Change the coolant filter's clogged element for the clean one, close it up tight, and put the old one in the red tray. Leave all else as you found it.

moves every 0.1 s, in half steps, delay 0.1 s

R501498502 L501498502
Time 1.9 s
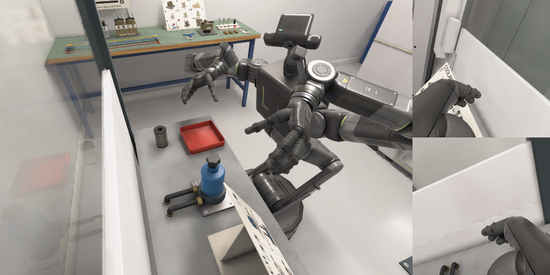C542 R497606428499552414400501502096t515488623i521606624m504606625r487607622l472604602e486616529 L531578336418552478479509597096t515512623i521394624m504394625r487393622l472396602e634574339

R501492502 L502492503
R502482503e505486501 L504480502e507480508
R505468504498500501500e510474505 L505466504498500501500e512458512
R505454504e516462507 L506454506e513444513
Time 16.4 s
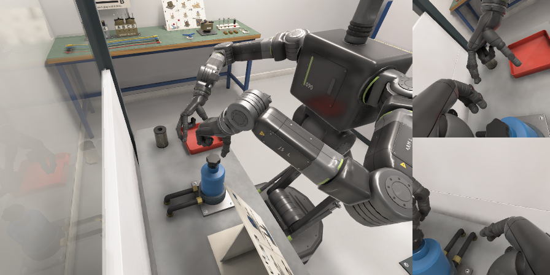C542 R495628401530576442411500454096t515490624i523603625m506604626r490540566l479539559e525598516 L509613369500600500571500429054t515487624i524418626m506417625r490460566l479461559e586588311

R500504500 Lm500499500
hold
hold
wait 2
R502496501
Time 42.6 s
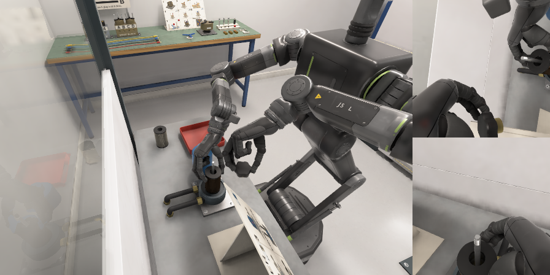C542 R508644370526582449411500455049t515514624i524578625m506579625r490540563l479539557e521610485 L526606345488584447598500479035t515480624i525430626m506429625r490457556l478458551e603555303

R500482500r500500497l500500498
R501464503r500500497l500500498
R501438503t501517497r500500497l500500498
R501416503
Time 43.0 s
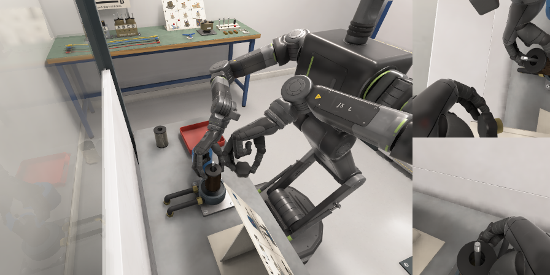C542 R508637370526582449411500455049t515514625i524578625m506578625r491540560l479539554e520607485 L526606345488584447598500479035t515480624i525430626m506429625r490457556l478458551e603555303

R501402503r499501498l500501498
R501398503
R502396501
R501396503r500501499l500501499
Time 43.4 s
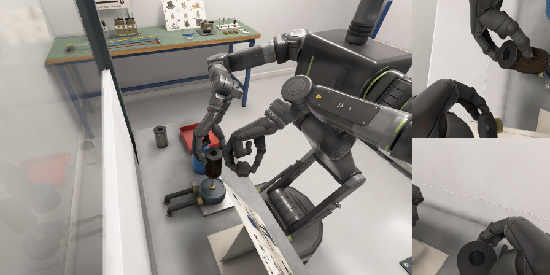C542 R508616370526582449411500455049t515514624i524578625m506578625r490541558l479540552e516596483 L526606345488584447598500479035t515480624i525430626m506429625r490457556l478458551e603555303

R498404518
R496418539500504500500
R493454569500510500500i499492499r500501499l500501499
R491492594500512500500
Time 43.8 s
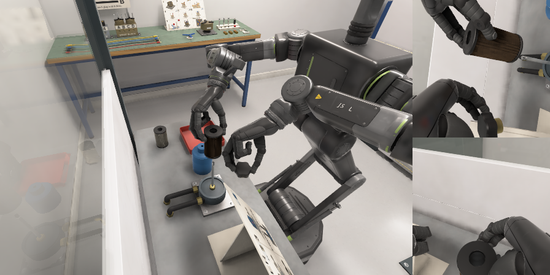C542 R507601377524582449409500458049t515514624i524578625m506578625r490541557l478541551e514587488 L526606345488584447598500479035t515480624i525430626m506429625r490457556l478458551e603555303

R489516608498514499500
R490520610498514499500r500501499
R490520608500514500500
R490518604502514501500
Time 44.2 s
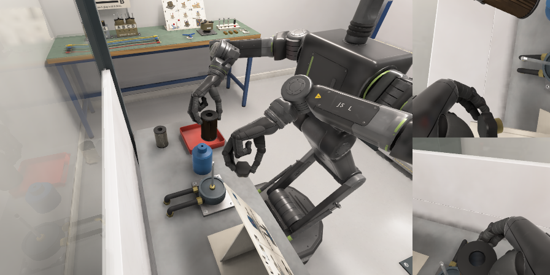C542 R504605400518582445405499468049t515514624i524578625m506578625r490543556l478542551e520589510 L526606345488584447598500479035t515480624i525430626m506429625r490457556l478458551e603555303

R490520604502514501500
R490520604500514500500
R490522604501514498500
R488526601501516498500
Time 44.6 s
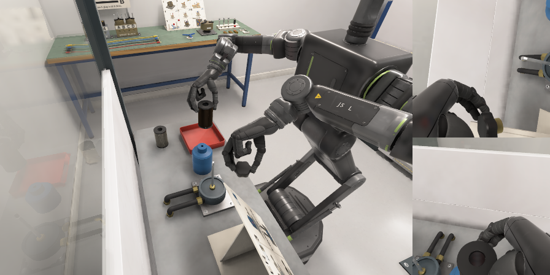C542 R501610422512582444402500478049t515514624i524578625m506578625r490543556l478542551e532589531 L526606345488584447598500479035t515480624i525430626m506429625r490457556l478458551e603555303

R490538596500516500500
R493554588502516501500
R494572572502516501500
R495584555500516500500
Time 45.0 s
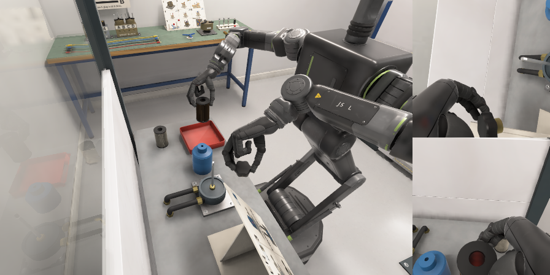C542 R498621441505582443400500490049t515514624i524578625m506578625r490543556l478542551e546586545 L526606346488584447598500479035t515480624i525430626m506429625r490457556l478458551e603555303

R498588539500516500500
R500584525500514500500
R501566515500510500500
R501542509502506501500
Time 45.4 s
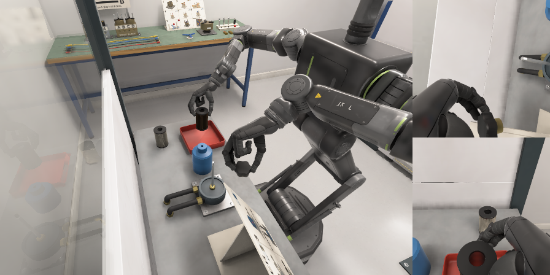C542 R497639447500582443400500500049t515514624i524578625m506578625r490543556l478542551e551589548 L526606345488584447598500479035t515480624i525430626m506429625r490457556l478458551e603555303

R501520504
R500504500500502500500
hold
hold
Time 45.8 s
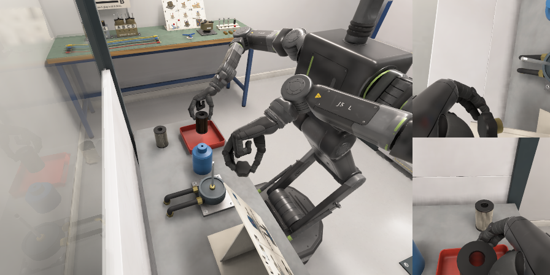C542 R497642448499582443400500502049t515514624i524578625m506578625r490543556l478542551e551590548 L526606345488584447598500479035t515480624i525430626m506429625r490457556l478458551e603555303

R501512498
R501530498e494506494
R501546498501500498500
R501552498
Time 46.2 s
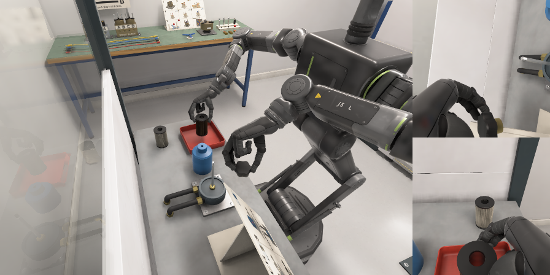C542 R497647448499582443400500502049t515514624i524578625m506578625r490543556l478542551e550592547 L526606345488584447598500479035t515480624i525430626m506429625r490457556l478458551e603555303

R503546499 Lt503468490i497516495m500515495
R503528499t502512499i499494500m500493499
R503510499t501504500i500498500m500498500
Rt500499500i500501500m500501500
